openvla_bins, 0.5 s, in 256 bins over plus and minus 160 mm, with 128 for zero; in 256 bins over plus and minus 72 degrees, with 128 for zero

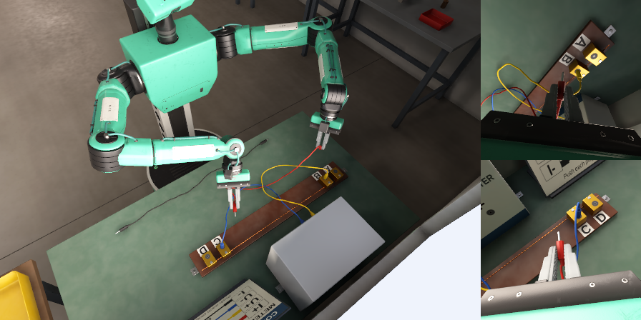R -21 156 1036, 5 96 28, -100 7 -6, 12. L 314 -58 1158, -7 83 56, 88 31 -36, 12. Base. Camera 1088, 1 -56 -83

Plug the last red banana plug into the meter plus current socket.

218 141 139 129 109 101 1 177 152 129 101 105 129 1 128 128 128
